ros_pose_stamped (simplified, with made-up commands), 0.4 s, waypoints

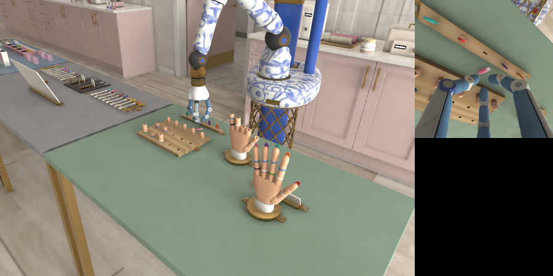R 376 -244 50, 9 6 -99, 31 95 8, 20, tips 0 -18 147, 16 9 146, -16 9 146. Base. Camera 1475 207 622, -82 -31 -49, -36 93 2
pose: {position: {x: 0.3761, y: -0.2444, z: 0.0501}, orientation: {x: 0.158, y: 0.986, z: 0.034, w: 0.038}}
gripper: {position: 0.0205}
thumb: {thumb_x: 0.0000, thumb_y: -0.0183, thumb_z: 0.1468}
index: {index_x: 0.0160, index_y: 0.0088, index_z: 0.1462}
middle: {middle_x: -0.0156, middle_y: 0.0093, middle_z: 0.1463}
base: {forward: 0.0000, left: 0.0000, turn_left: 0.000}

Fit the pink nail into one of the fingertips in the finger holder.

pose: {position: {x: 0.3776, y: -0.2446, z: 0.0479}, orientation: {x: -0.071, y: 0.997, z: 0.026, w: 0.020}}
thumb: {thumb_x: 0.0000, thumb_y: -0.0181, thumb_z: 0.1461}
index: {index_x: 0.0163, index_y: 0.0088, index_z: 0.1463}
middle: {middle_x: -0.0158, middle_y: 0.0095, middle_z: 0.1464}
